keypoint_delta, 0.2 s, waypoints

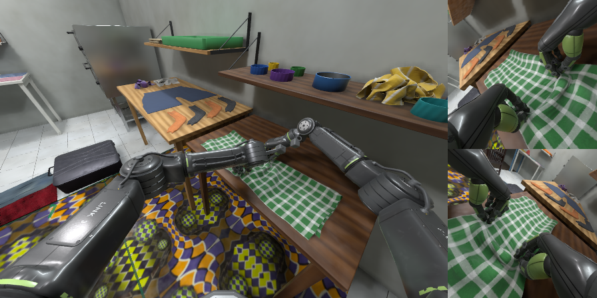R 214 475 519, -5 100 -7, -82 0 58, 0, tips 15 51 120, 29 55 125, 4 66 123, -12 59 120, -28 61 109. L 94 475 442, 9 100 2, 26 -1 -97, 3, tips 13 -43 123, 23 -53 126, 5 -69 123, -13 -56 121, -28 -58 109. Base. Head 0 38. Camera 1240, 0 62 79, 100 0 0

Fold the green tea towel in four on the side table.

R501505500502500499502501499t504518490i491483492m500500500r500500500l500499500 L500505500499500502501500493t505474487i496523489m500502500r500500500l500500500 B500500500 E500499
